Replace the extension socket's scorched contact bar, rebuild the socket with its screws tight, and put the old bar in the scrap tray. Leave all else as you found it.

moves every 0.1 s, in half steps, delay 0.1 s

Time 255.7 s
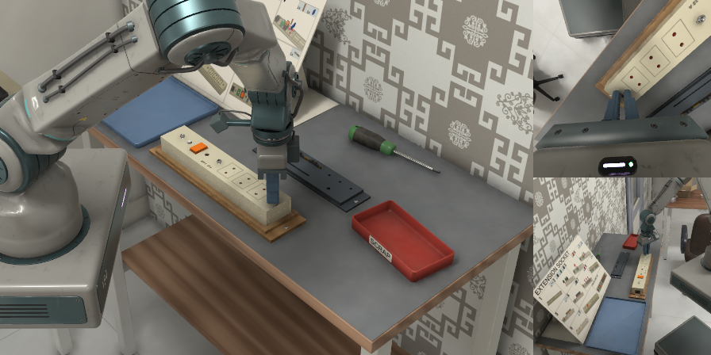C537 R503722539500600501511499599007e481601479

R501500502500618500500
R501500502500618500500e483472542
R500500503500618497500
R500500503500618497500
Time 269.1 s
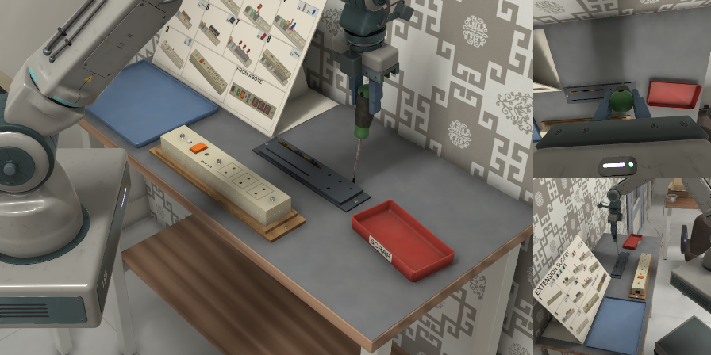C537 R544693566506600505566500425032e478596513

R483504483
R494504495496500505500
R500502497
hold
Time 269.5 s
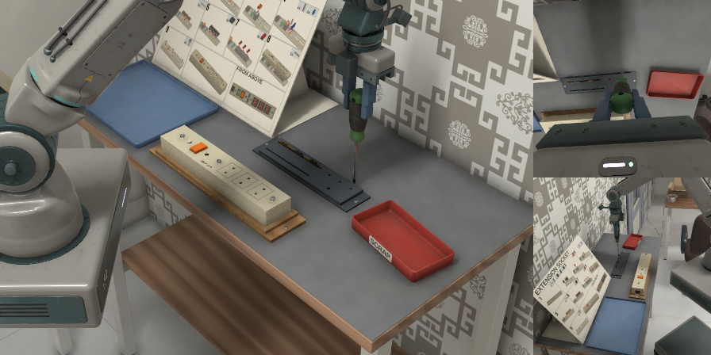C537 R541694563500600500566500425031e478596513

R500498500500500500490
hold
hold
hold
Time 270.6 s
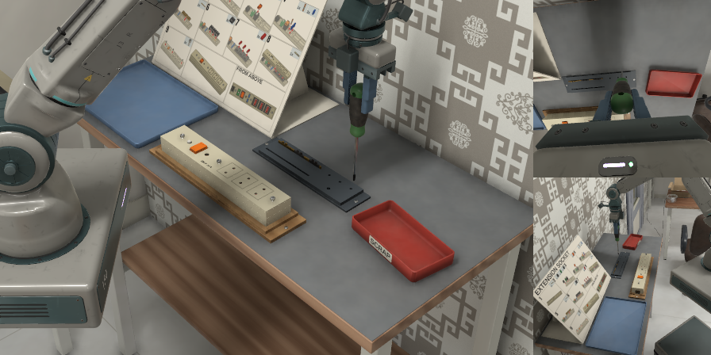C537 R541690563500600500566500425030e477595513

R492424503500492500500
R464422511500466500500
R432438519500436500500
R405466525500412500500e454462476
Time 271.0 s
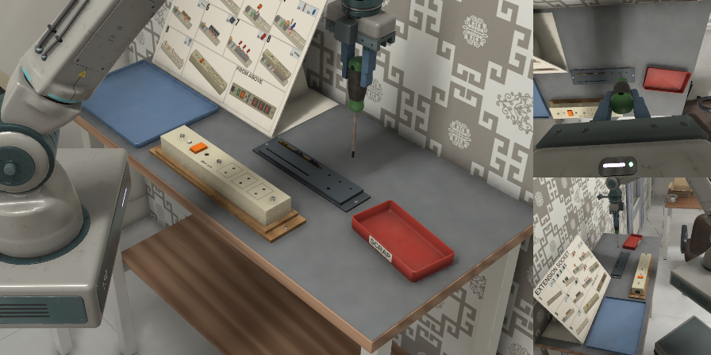C537 R536675565500600500577500437030e469588511

R395488528500400500500e458468478
R392500530498394501500e461472483
R390502531498392501500e464476487
R390502531500394500500
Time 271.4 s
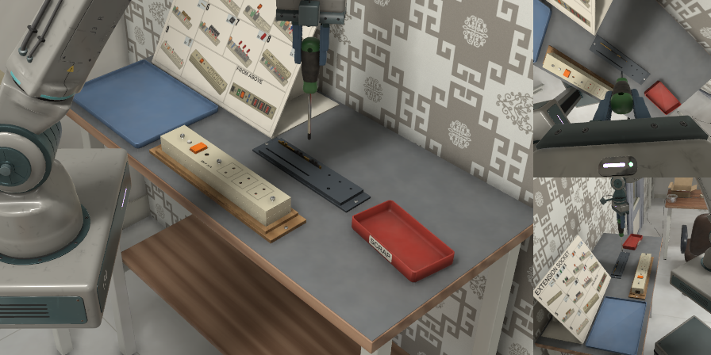C537 R514672571500600500600500504030e460582507

R392502530500394500500
R392502530500394503500
R392502530500394503500
R392502530501394502500
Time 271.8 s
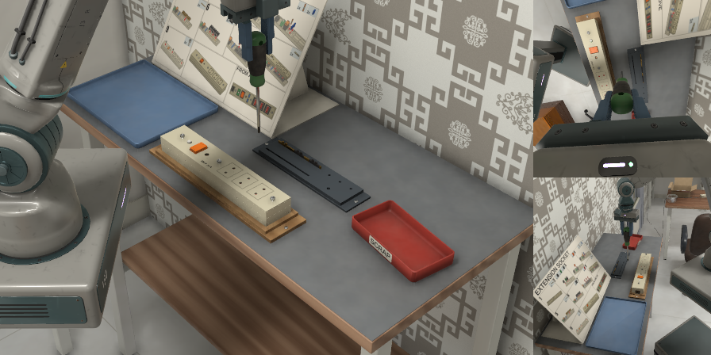C537 R494672578500600500575500566030e455579506

R392500530500394500500e495498496
R395500528498398501500e507504500
R402502528498404501500e515508504
R425506522501426502500e516508508
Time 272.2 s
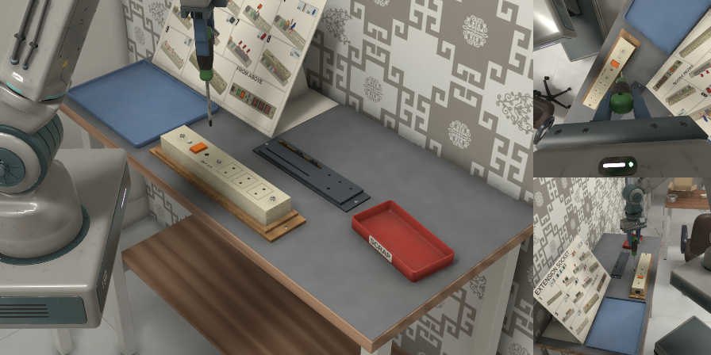C537 R472673584501600500509500600030e454578506

R447508515501450502500
R473512507501474502500
R490516503500490500500
R497512500500498500500
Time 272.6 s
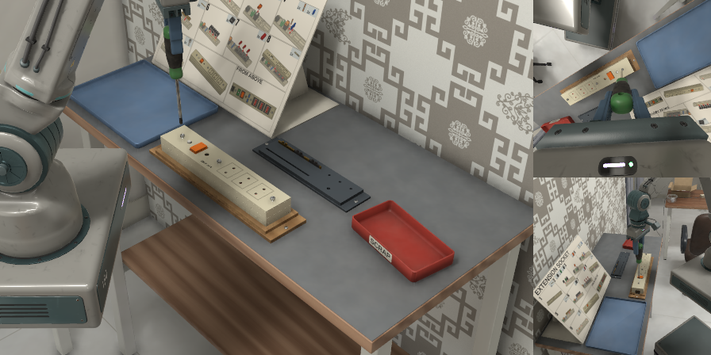C537 R460674588500600500469500595030e456580508

R500504500
hold
hold
R504506502
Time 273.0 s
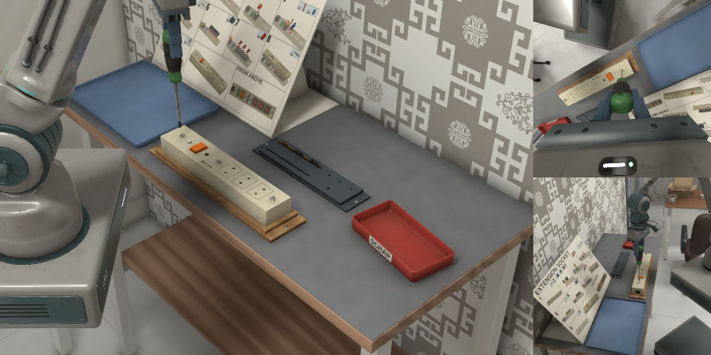C537 R459676588500600500468500595030e457580508

R505514504
R504518502
R500518500
R499518498
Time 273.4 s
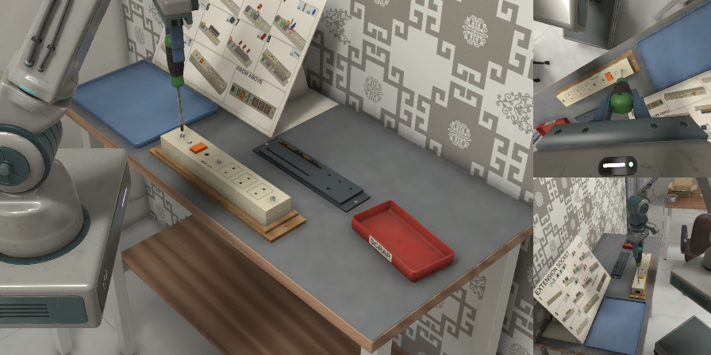C537 R460679589500600500468500595030e459581509

R500516500
R502510499
hold
hold
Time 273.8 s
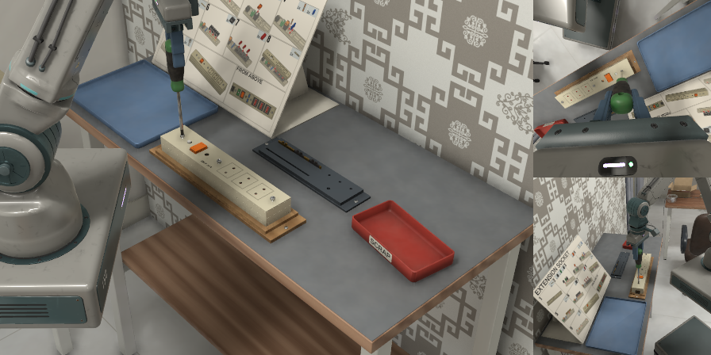C537 R460681589500600500468500595030e460582510

R500506500
R500506500500508500500
R500506500500548500500
R500508503500592500500
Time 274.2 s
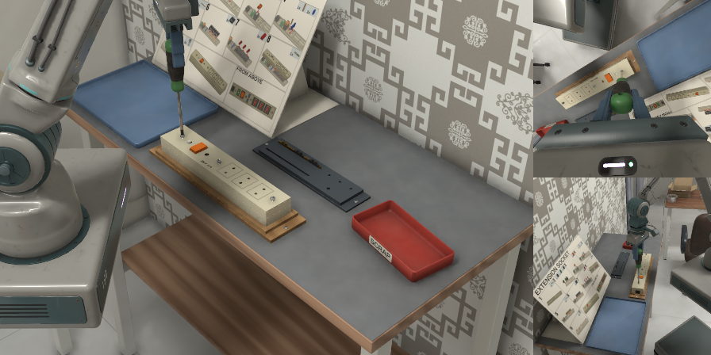C537 R460681589500600500473500596030e459582510

R500508503500616500500
R500508503502622499500
R500508503502622499500
R501508504503622498500
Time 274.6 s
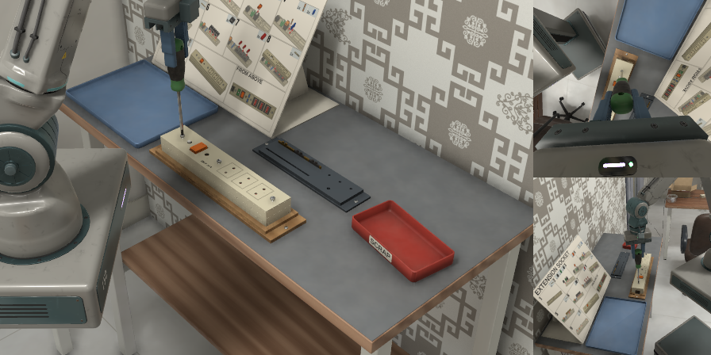C537 R460681589500600499561501579030e447577515

R501508504503622498500
R502506506504622499500
R503506505506622498500
R503506505505622497500
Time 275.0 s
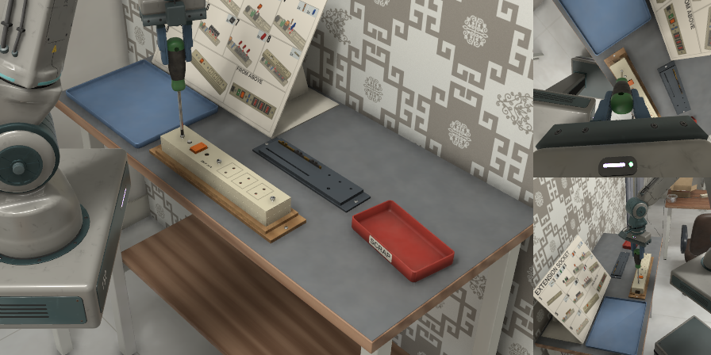C537 R460681589499600498600501505030e441575518

R503506505505622497500
R503506505505622497500
R503506505505624497500
R504506502504624495500
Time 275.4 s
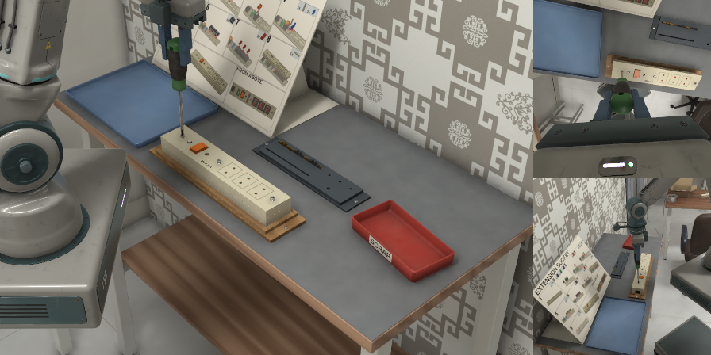C537 R461681589498600498568500427030e437574520

R504506502504622495500
R504506502504622495500
R504506502504622495500
R503506500502622496500
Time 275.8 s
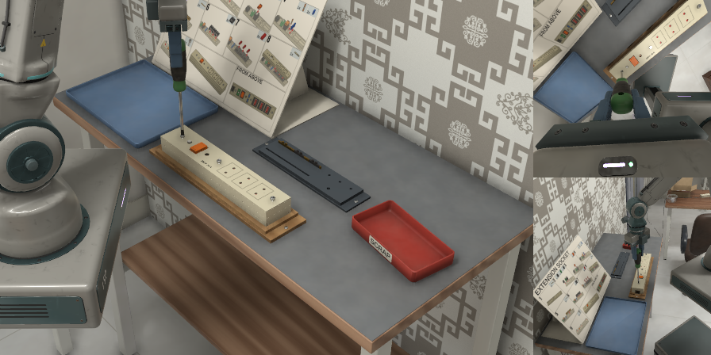C537 R460681589498600499499499400030e434573521

R503506500501622494500
R503506500501622494500
R503506500502622496500
R502506499500616497500
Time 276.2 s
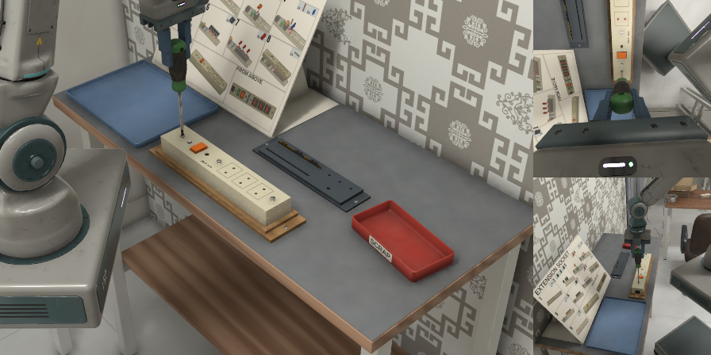C537 R460681589499600500417499445030e431573522

R503506500500576497500
hold
hold
R502506499
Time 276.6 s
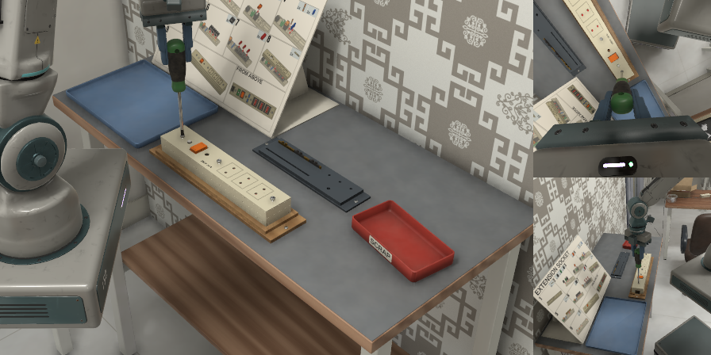C537 R460681589499600500403499475030e430573523

R502504499
R500496500
R500488500500492497500
R502486499500452497500
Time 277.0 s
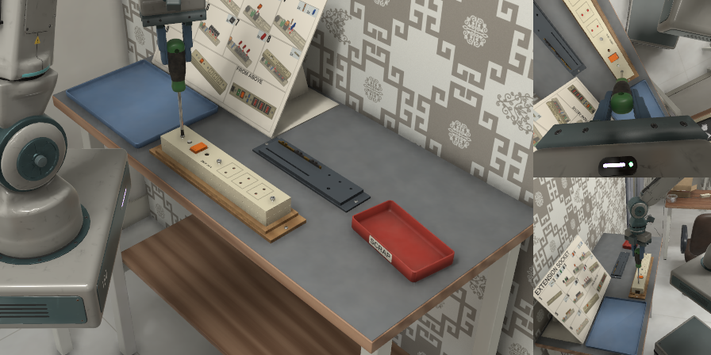C537 R460681589499600500403499475030e430573522

R502492499500408500500
R503498500500386500500
R501500502500382500500
R500500500500380500500
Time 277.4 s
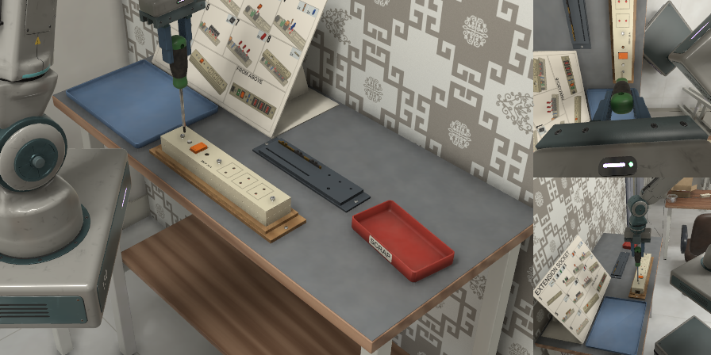C537 R461680589501600500447500415030e430572521

R500500500498378501500
R501500502498378501500
R501500502500380500500e520504493
R500500500500380500500
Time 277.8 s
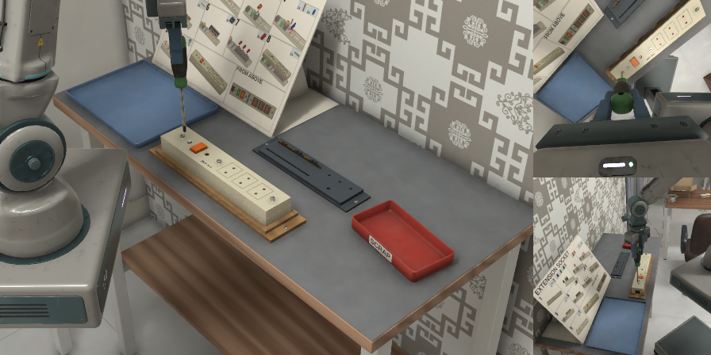C537 R461680589500600500531500405030e433573520

R500500500500380500500
R498500501498380501500
R498500501498380501500
R500500500500378500500
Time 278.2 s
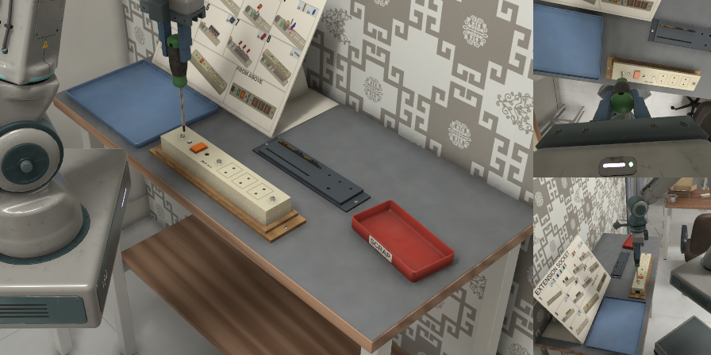C537 R461680589500600500588500452030e435573519

R500498500500378500500
R499498498500380500500
R499500498498380501500
R499502498498380501500
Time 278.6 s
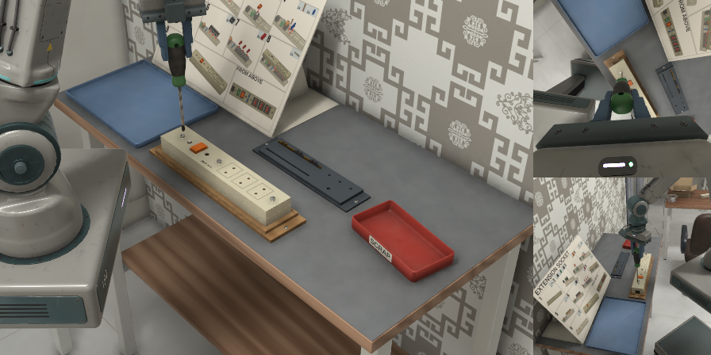C537 R461679589500600500593500536030e439574517

R500500500500380500500e535510487
R499500498500380500500
R499500498500380500500
R499502498498378501500
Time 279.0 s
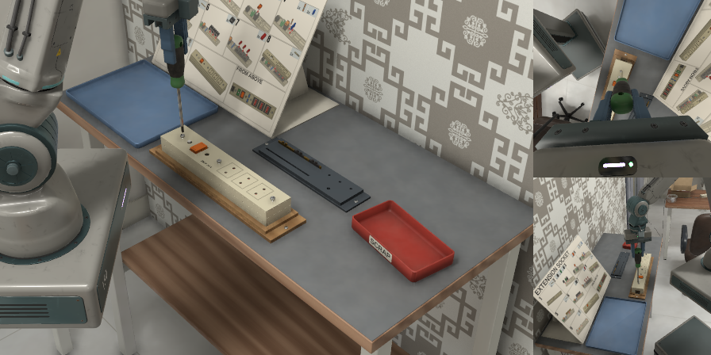C537 R460680589500600500532500595030e445576515

R499506498498386501500
R500512497501428502500
R500514500501480502500
R498510501500544500500
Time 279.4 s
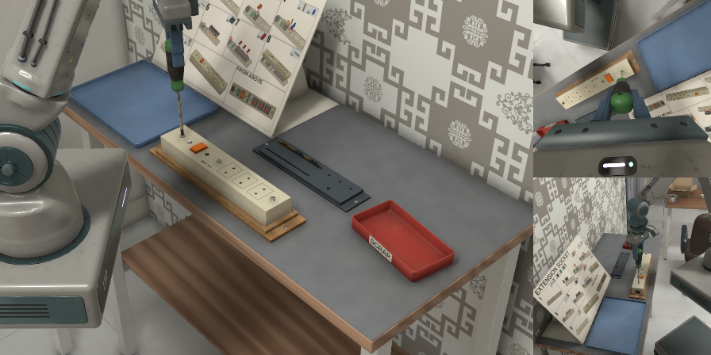C537 R460681589500600500470500595030e454579512

R500508503500594500500
R501508502502618499500
R501508502502622499500
R500508503502624499500
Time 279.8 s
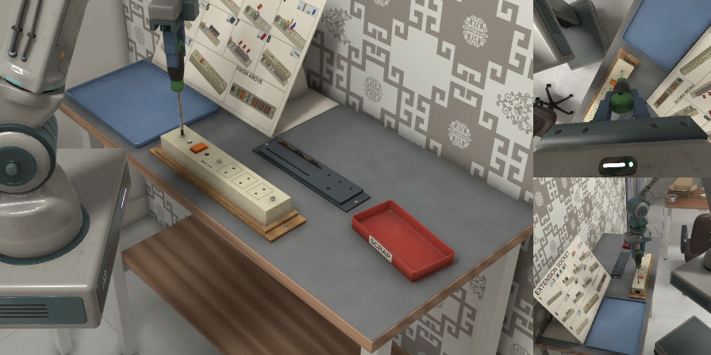C537 R460681589500600499531501595030e448577515

R501508504502624499500
R501508504504624499500
R502508503504624499500
R502508503504624499500
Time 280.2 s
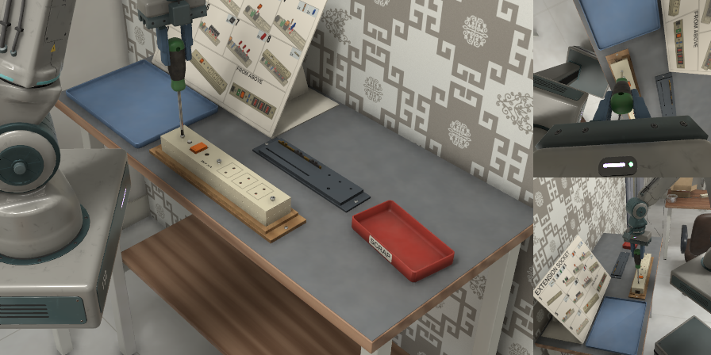C537 R460681589500600499593501537030e441575518

R502508503503624498500
R502508503503624498500
R502508503505624497500
R502508503505624497500
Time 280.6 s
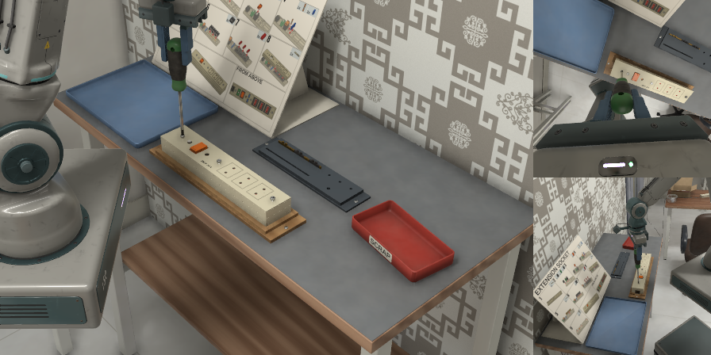C537 R460681589499600498588500453030e437574520

R502508503505624497500
R504508502503624498500
R504508502502624496500
R503508500502624496500
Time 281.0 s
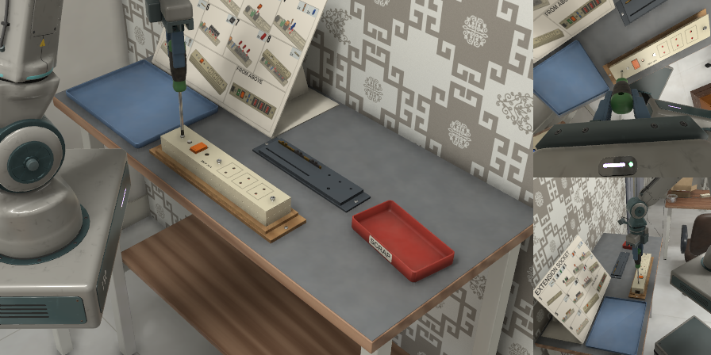C537 R460681589499600499510499401030e433573522

R503508500502624496500
R502508499502624496500
R501508502502624496500
R501508502500624497500
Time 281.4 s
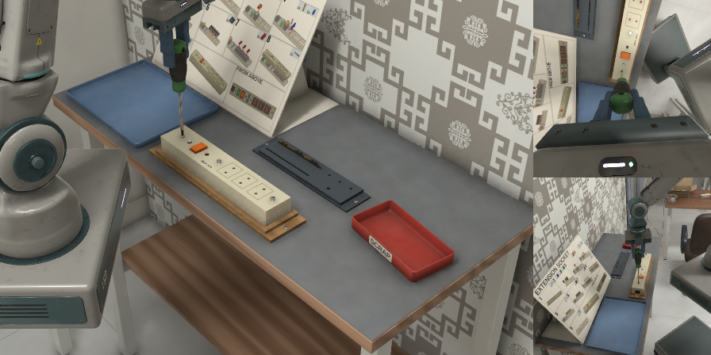C537 R460681588499600500430499428030e430573522

R501508502500616497500
R500508500500576497500
R502508499500532497500
hold
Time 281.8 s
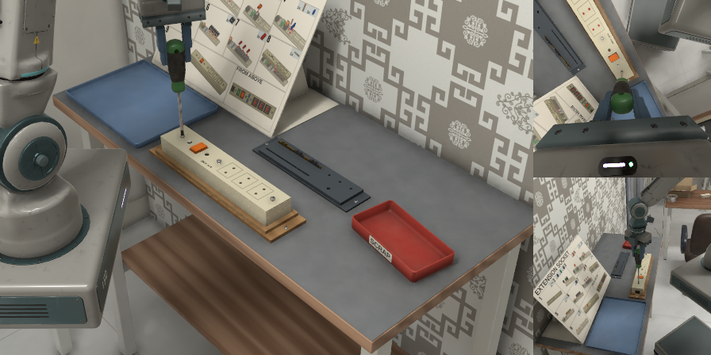C537 R460682589500600500403500474030e429573523

hold
R502496499
R500488500502494499500
R500486500502454499500
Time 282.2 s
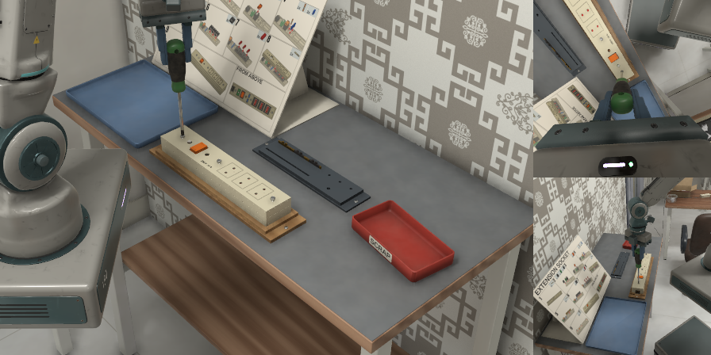C537 R460681589500600500403499475030e429573523

R502492499500408500500
R503498500500386500500
R503500500500380500500
R500500500500380500500
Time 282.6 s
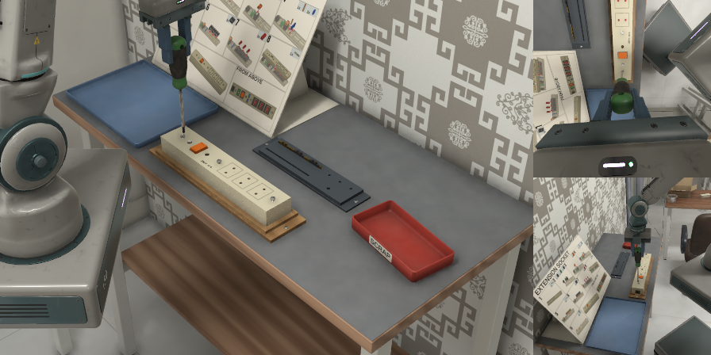C537 R461680589500600500438500422030e429572521

R500500500500380500500
R501500502500380500500
R503500500500378500500
R501498502500378500500
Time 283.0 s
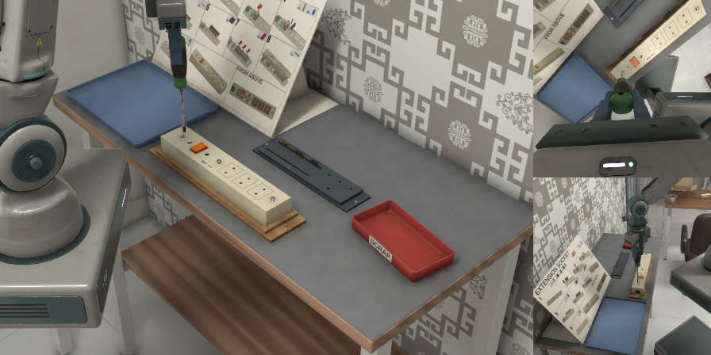C537 R461680589500600500520500402030e431573521

R501498502498380501500
R500500500498380501500
R500500500500380500500e519502492
R498500501500380500500
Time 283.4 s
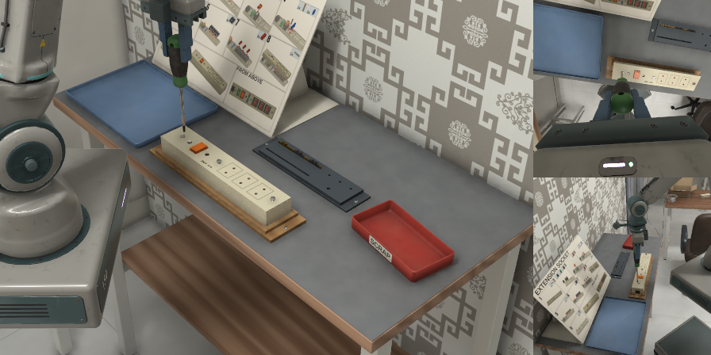C537 R461680589500600500592500462030e434573519

R498500501500378500500
R498500501500378500500
R499500498500380500500
R499500498500380500500
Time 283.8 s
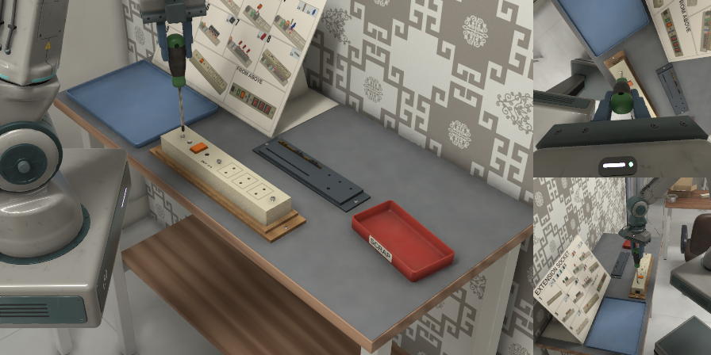C537 R460680589500600500589500546030e438574518

R499500498498380501500
R499500498498380501500
R499500498500380500500e534510486
R499502498500378500500
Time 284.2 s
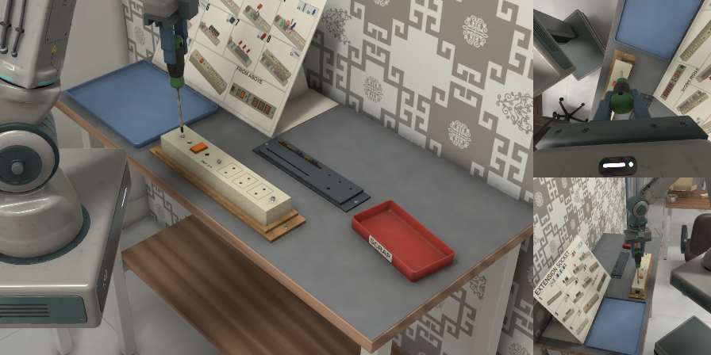C537 R460680589500600500532500595030e442575516

R499506498500386500500
R499512498501428502500
R499514498501480502500
R501510502500544500500
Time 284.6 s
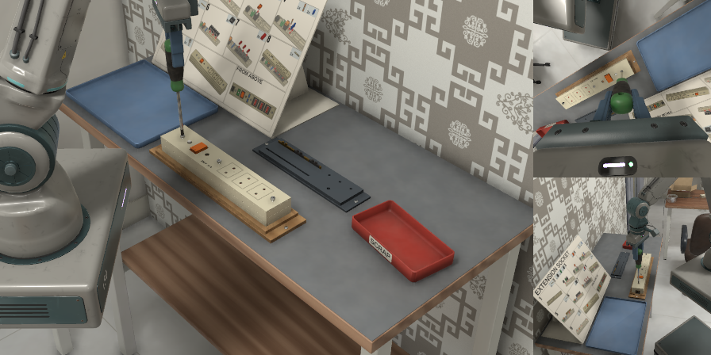C537 R460681589500600500469500595030e449577514

R500508503500594500500
R500508503502618499500
R501508502502622499500
R502508503503624500500
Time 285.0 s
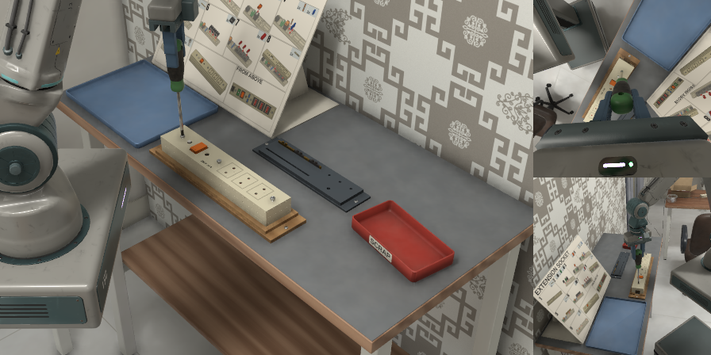C537 R460681589500600499541501591030e443575517

R502508503503624500500
R501508504503624498500
R501508504503624498500
R502508503504624499500
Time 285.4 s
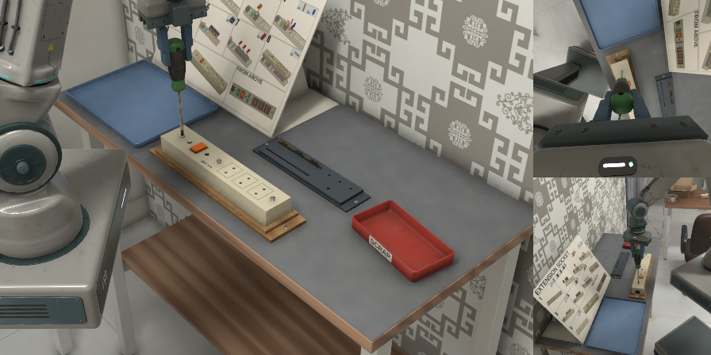C537 R460681589500600498596501527030e438574520

R504508502504624499500
R502508503505624497500
R502508503505624497500
R502508503505624497500
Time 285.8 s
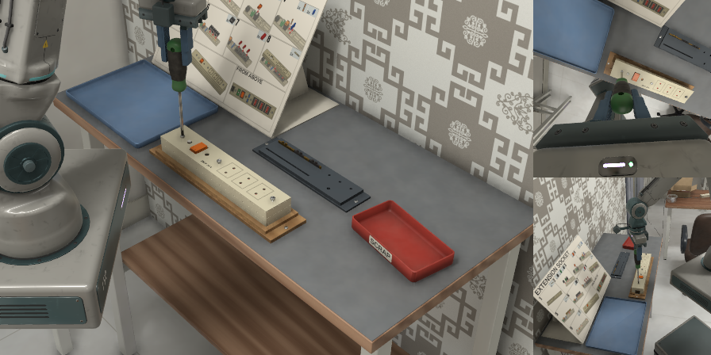C537 R460682589499600498588500453030e436574521

R504508502503624498500
R503508500502624496500
R501508502502624496500
R501508502502624496500
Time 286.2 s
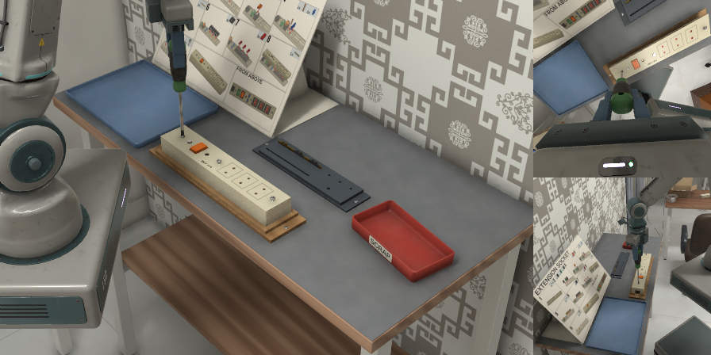C537 R460682589499600499510499400030e432573522

R503508500502624496500
R503508500502624496500
R500508500502624496500
R500508500500624497500
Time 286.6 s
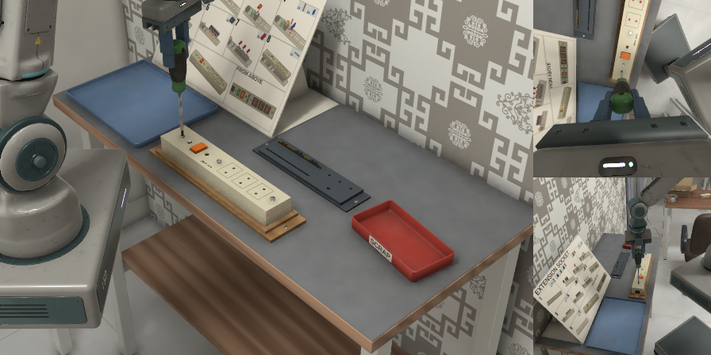C537 R460682588499600499438499421030e430573523

R500508500500616497500
R502508499502576499500
hold
hold
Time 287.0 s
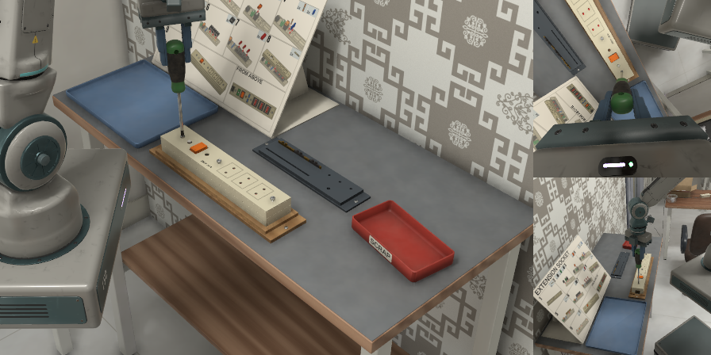C537 R460682588500600500403500475030e428573523

R501508502
R501506502
R500496500
R500488500500494500500
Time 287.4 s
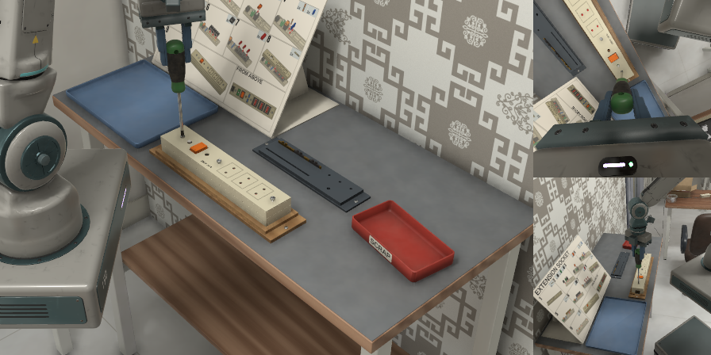C537 R460682588500600500403500475030e428573523

R502486499500454500500
R502492499502408499500
R503498500502386499500
R503500500500380500500
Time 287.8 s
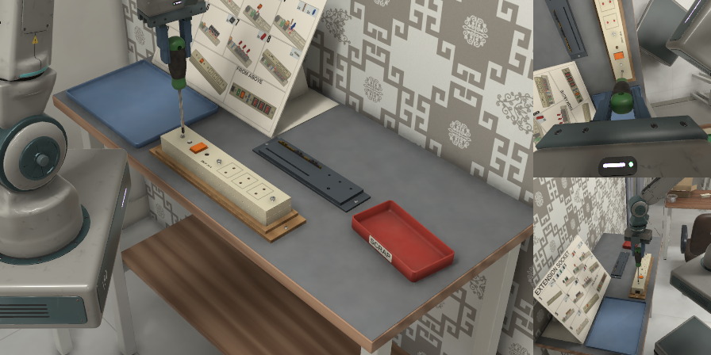C537 R460680588500600500430500429030e428572522

R503500500498380501500
R503500500500380500500
R501500502500380500500
R500500500500378500500
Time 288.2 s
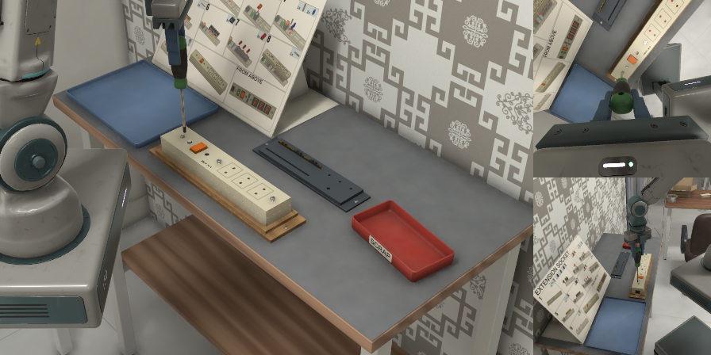C537 R461680589500600500509500400030e430573521

R501500502500378500500
R501500502500380500500
R498498501500380500500
R498498501498380501500
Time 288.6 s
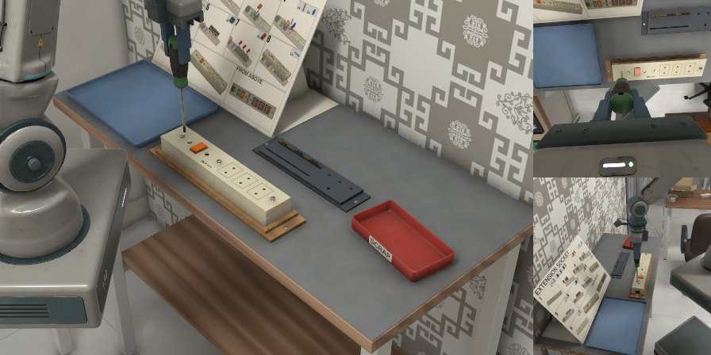C537 R461680589500600500575500434030e432573520

R498500501500378500500
R498500501500378500500
R497500500500380500500
R498500501500380500500
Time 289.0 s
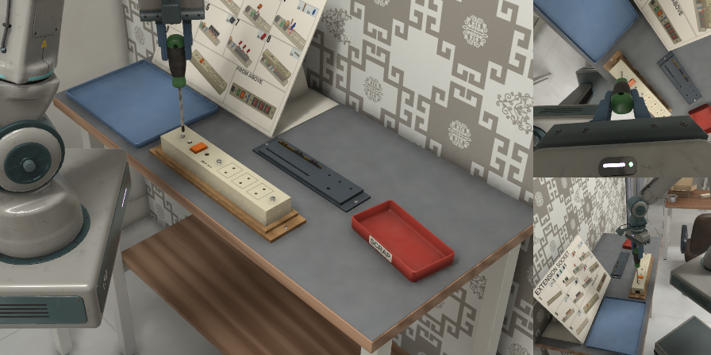C537 R460680589500600500597500526030e435573519

R500500500500380500500e523504491
R499500498500380500500
R499500498500380500500
R499500498498378501500
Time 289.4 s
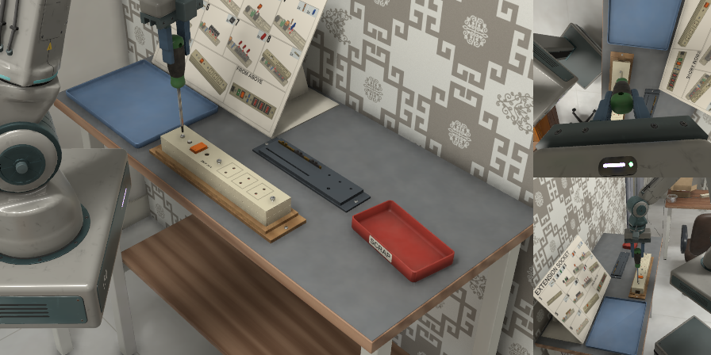C537 R460680589500600500543500590030e439574517

R499502498498378501500
R498506497500388500500
R498512497500428500500
R500514500500480500500
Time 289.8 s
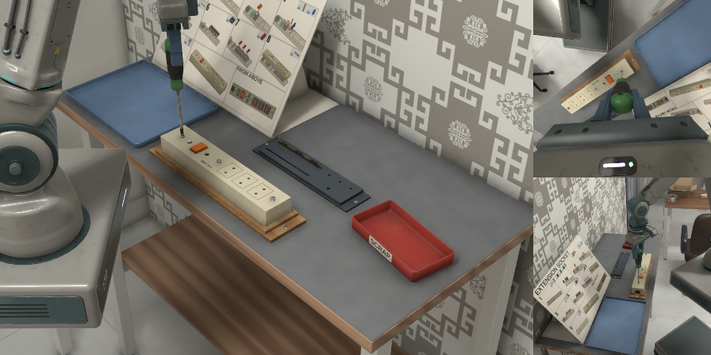C537 R460681589500600500473500596030e444575516

R501510502500544500500
R501508502503592500500
R501508502502616499500
R501508504502622499500
